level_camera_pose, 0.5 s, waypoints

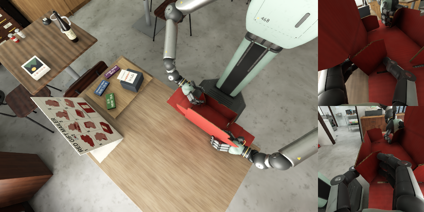R 219 849 375, 77 27 -58, -60 -1 -80, 40, tips 0 -28 145, 23 23 147, 0 29 146, -23 26 147. L 282 868 149, -74 33 59, 67 29 68, 59, tips 0 39 145, 23 -38 147, 0 -38 146, -23 -38 146. Base. Camera 894, -6 93 36, 100 6 0
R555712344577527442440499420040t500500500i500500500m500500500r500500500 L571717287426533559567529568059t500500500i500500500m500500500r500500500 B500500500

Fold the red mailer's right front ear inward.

R555712343577527442440499420004t500522493i500486496m500486497r500487496 L571720287426534557567532567067t500508501i500502500
